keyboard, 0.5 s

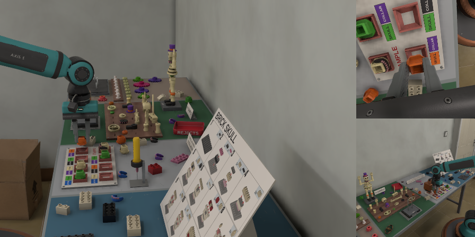R -310 586 1529, 0 100 0, -99 0 -16, 24. Base. Camera 641, 0 32 95, 100 0 0

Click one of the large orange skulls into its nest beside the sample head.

> f12 x24
